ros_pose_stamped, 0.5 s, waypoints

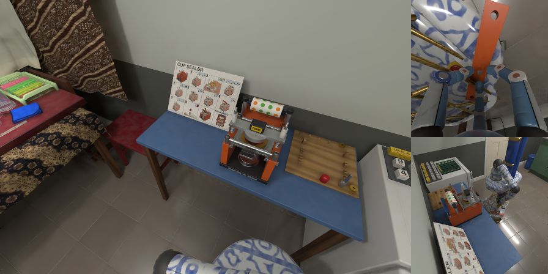R 102 170 301, 0 0 -100, 96 28 0, 29, tips 0 -21 147, 21 12 147, -20 12 147. Base. Camera 16 176 1480, 66 21 -72, 31 -95 0
pose: {position: {x: 0.1023, y: 0.1701, z: 0.3014}, orientation: {x: 0.599, y: 0.801, z: 0.000, w: 0.002}}
gripper: {position: 0.0290}
thumb: {thumb_x: 0.0000, thumb_y: -0.0206, thumb_z: 0.1470}
index: {index_x: 0.0205, index_y: 0.0118, index_z: 0.1469}
middle: {middle_x: -0.0200, middle_y: 0.0117, middle_z: 0.1470}
base: {forward: 0.0000, left: 0.0000, turn_left: 0.000}

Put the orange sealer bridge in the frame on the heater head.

pose: {position: {x: 0.1020, y: 0.1702, z: 0.2877}, orientation: {x: 0.593, y: 0.805, z: 0.002, w: -0.001}}
gripper: {position: 0.0031}
thumb: {thumb_x: 0.0000, thumb_y: -0.0077, thumb_z: 0.1451}
index: {index_x: 0.0075, index_y: 0.0042, index_z: 0.1441}
middle: {middle_x: -0.0060, middle_y: 0.0041, middle_z: 0.1443}
base: {forward: -0.0003, left: 0.0000, turn_left: 0.000}
